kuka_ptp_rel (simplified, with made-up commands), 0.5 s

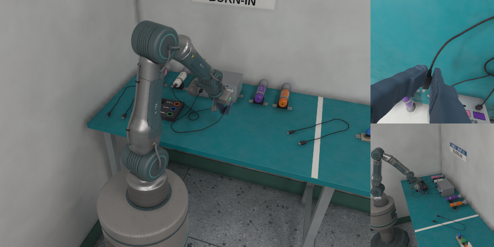R joints -6 7 129 0 16 -6, 521 53 876, 47 5 -88, -20 98 -5, 10. Torso joints 16. Base. Camera -440 -685 1724, 55 57 -61, 71 -70 -1

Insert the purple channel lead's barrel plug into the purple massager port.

PTP_REL {A1 -0.05, A2 -0.33, A3 0.27, A4 -0.08, A5 -0.05, A6 0.11}
GRIP(0.0)
SET_base({forward 102.0, left -75.7, turn_left -0.02})
